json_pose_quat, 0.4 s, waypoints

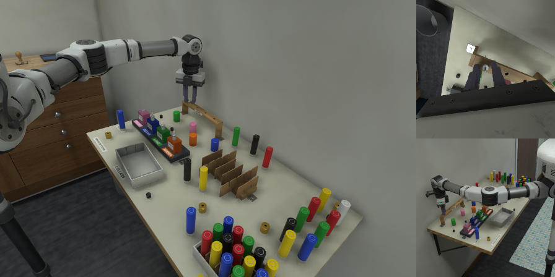R 786 381 84, 0 0 -100, 77 -64 0, 25. Base. Camera 433 -481 521, 39 73 -56, 90 -43 7
{"arm": {"position": [0.786, 0.381, 0.084], "rotation": [0.001, 0.905, 0.425, -0.001], "gripper": 0.025}, "base": [0.000, 0.000, 0.000]}

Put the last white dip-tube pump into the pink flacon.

{"arm": {"position": [0.786, 0.381, 0.087], "gripper": 0.000}}
